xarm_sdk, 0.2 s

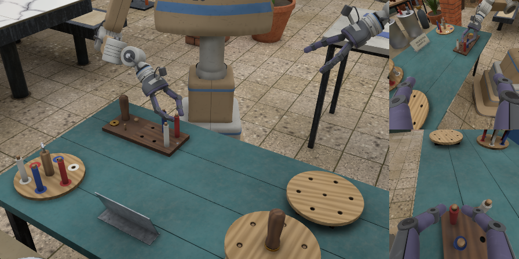R 386 -121 97, 53 60 -60, 75 -66 0, 24, tips 0 -21 146, 0 20 147. L 432 279 318, 8 -82 -56, -100 -6 -5, 126, tips 0 75 146, 0 -74 147. Base. Camera 1457 -38 776, -82 -2 -57, -2 100 0
right.set_servo_cartesian([386.4, -120.8, 97.2, -180.0, -52.8, 48.6])
right.set_gripper_position(162)
right.move_thumb(0.0, -21.0, 146.0)
right.move_index(0.0, 19.7, 146.9)
left.set_servo_cartesian([432.2, 279.4, 318.0, -174.9, -55.6, -90.8])
left.set_gripper_position(850)
left.move_thumb(0.0, 74.6, 146.0)
left.move_index(0.0, -74.1, 146.5)
base.move(0.0, 0.0, 0.0)

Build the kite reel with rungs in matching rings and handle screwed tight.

right.set_servo_cartesian([386.4, -121.1, 89.0, -180.0, -52.8, 48.6])
right.set_gripper_position(94)
right.move_thumb(0.0, -15.9, 146.0)
right.move_index(0.0, 13.6, 146.9)
left.set_servo_cartesian([432.3, 279.5, 317.9, -174.9, -55.5, -90.8])
base.move(0.0, -0.1, 0.0)
